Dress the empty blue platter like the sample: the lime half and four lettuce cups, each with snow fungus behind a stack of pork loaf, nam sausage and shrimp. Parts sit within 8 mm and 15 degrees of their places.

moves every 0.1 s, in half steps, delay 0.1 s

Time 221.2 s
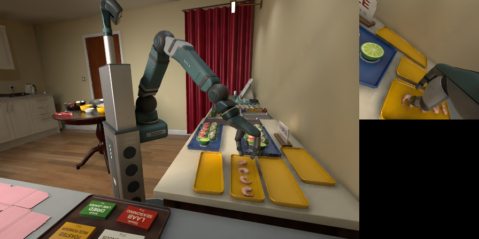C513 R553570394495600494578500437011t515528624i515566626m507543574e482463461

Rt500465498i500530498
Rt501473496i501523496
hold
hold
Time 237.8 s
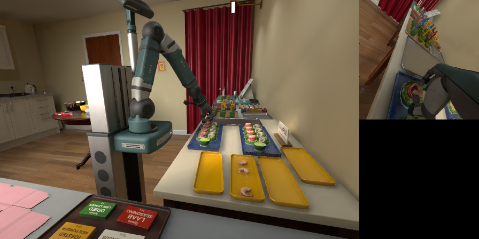C513 R539572515509599490572500570016t517525607i517568609m506544568e469453465

R500480498t499494500i499507500
R502464498t499494500i499507499m500500504
R500454498t500497499i500504499m500500505
R500456500500500500500i500501499m500500506
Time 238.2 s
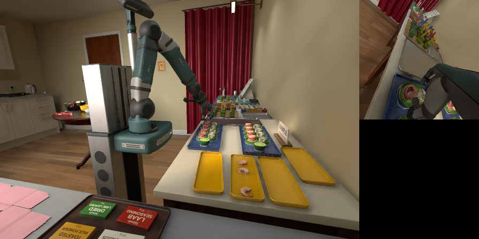C513 R539567515509599490572500570025t516519607i516575608m506544569e466452463

R500472500
hold
Rm500500501
hold
hold
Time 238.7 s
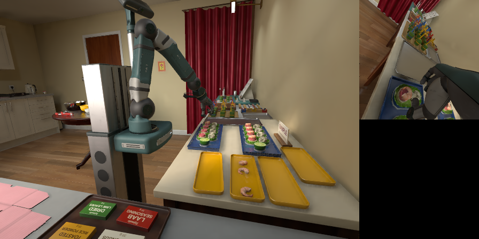C513 R539563515509599490572500570026t516519606i516575608m506544574e462451460

Rt501499504i499503505
Rt501492512i498512514
Rt500482517i499523516
Rt498473513i500526510
Rt498477506
Rt500488500
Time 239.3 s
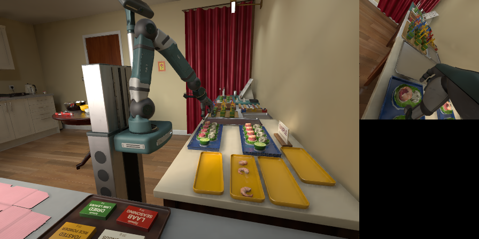C513 R539563515509599490572500570055t517502623i514599624m506544574e462451460

Rt500495499
hold
Rt499502501i500498501
R500490488502504500500t499512501i500487501
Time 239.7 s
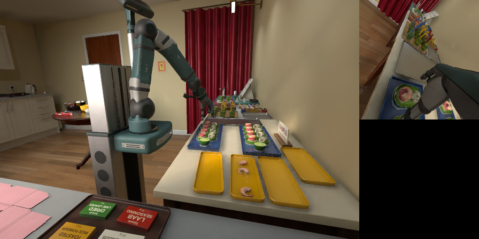C513 R539563515509599490572500570071t516488623i515604624m506544574e462451460

R502476469502510500500i500488501
R509472440502518502500t500512500i500488500
R522478414503528504500i500489500
R534484398503536504500i500488500
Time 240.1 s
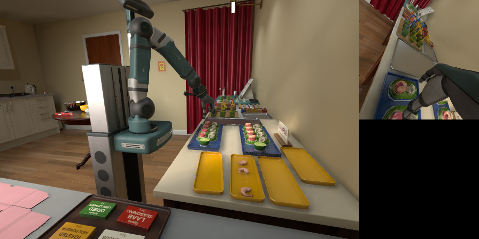C513 R541558504507599491580500560047t515504626i515588625m506544574e456450456

R542488389503538504500t500503498i500488500
R544490384502540502500t500510500i500488500
R541492381502540502500t500512500i500488500
R534492376502540502500t500512500i500487500
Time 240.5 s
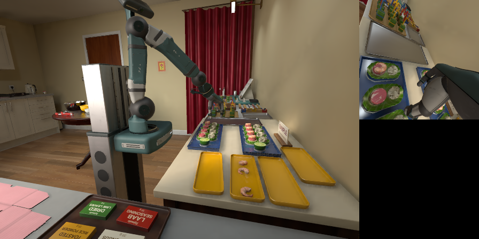C513 R548556486503600492592500540035t515509625i515575626m506544574e454450454

R528494373502540500500t500510500i500494500
R520494372502540500500t500510500i500494500
R512496371502540500500t500510500
R503496370502540500500t500511500
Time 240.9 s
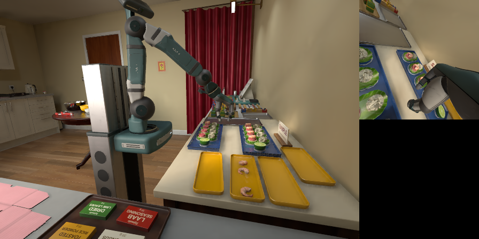C513 R553555459500600495600500509016t515523625i515564626m507544574e453450454

R497498371502540500500t500506499i501492498
R489500370502540500500t500504500i500499500
R481502371502540500500t500505498i501494498
R473504373502540500500t501512496i502490496m500500497
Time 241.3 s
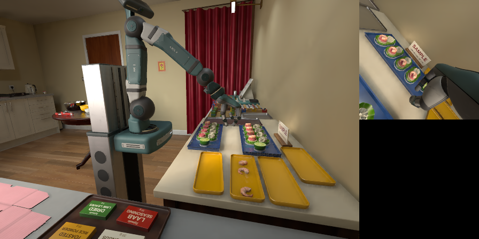C513 R552555438499600497599500485007t515530624i516560625m507544574e453450454

R468508375504542499500t500501500i500503500m500500501
R460512377504542497500t500497502
R452514380502540498500i498509503m500500502
R450518380502540498500
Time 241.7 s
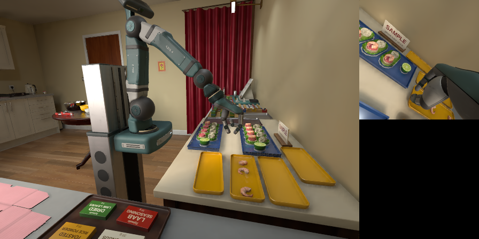C513 R546556415500600501590500457005t515532624i516561625m507544574e454450453

R454520381502540498500t500499500
R464522378502538498500
R476522376502534498500
R484522375502532498500
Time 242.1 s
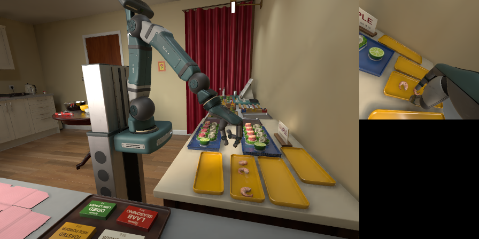C513 R539560393502600503576500435008t515531624i515563626m507544575e459451449

R490522374502530498500
R490524378502528498500
R491526384502524498500
R492530402500520498500
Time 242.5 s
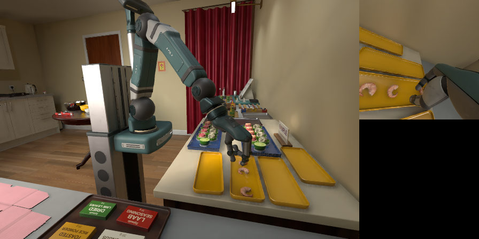C513 R538565369505600505561501421008t515531624i515563626m507544575e468453437

R493532426500514498500
R495526454500508498500
R497512478498504498500
hold
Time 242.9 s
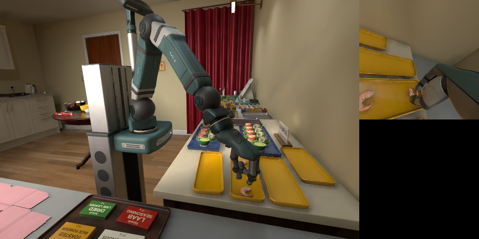C513 R537570356506600505554501416008t515531624i515563626m507544575e474458427

R498500498
hold
hold
R498506500502504498500
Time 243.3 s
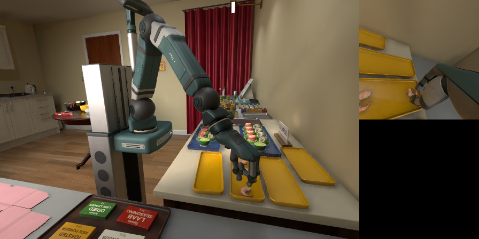C513 R537570356507600504554500416008t515531624i515563626m507544575e474458426

R496514501504506497500
R496520501504506497500
R498524500
R500522500
